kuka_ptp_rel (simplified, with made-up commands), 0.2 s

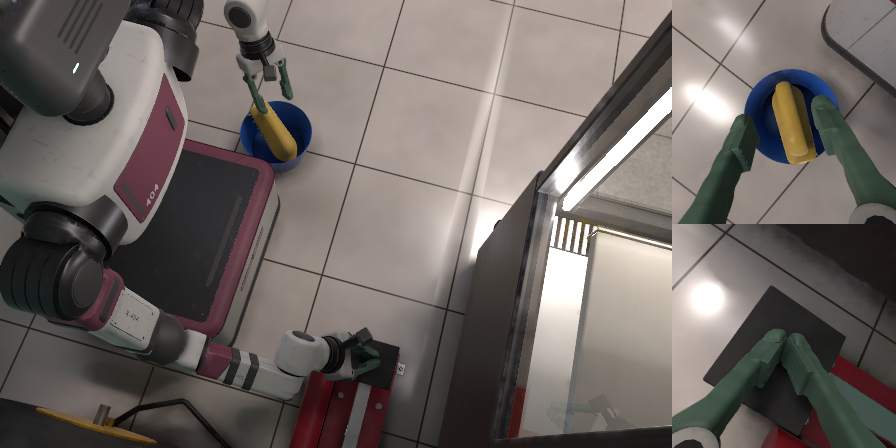R joints 9 3 62 -153 31 -35, 498 -122 113, 65 22 -73, 34 -94 1, 0. L joints -54 69 118 -105 33 -40, 159 327 244, 29 -28 -92, -62 -78 5, 48. Torso joints 190. Camera 451 -320 1379, -7 34 -94, 96 27 2

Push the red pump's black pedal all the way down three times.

R: PTP_REL {A1 1.96, A2 -0.26, A3 -6.82, A4 2.13, A5 -4.02, A6 -2.52}
R: GRIP(0.3)
L: PTP_REL {A1 0.03, A2 0.03, A3 0.02, A4 -0.03, A5 0.04, A6 0.07}
